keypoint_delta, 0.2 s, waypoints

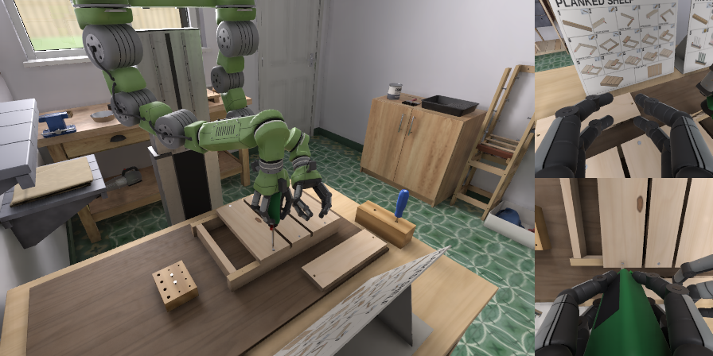R 11 486 606, 3 100 0, 80 -2 60, 18, tips 21 -16 144, 18 18 146, -18 16 145, -18 -17 145. L 138 516 649, 19 58 -79, -97 0 -23, 30, tips 18 23 147, 18 -23 147, -18 -23 147, -18 23 147. Base. Camera 700, -1 52 86, 100 1 0

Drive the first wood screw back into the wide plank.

R501500500512500508488501490t498535477i500447458m500449458r500551458 L500500500496501499505500501t500500500i500500501m500500500r500500500 B500500500
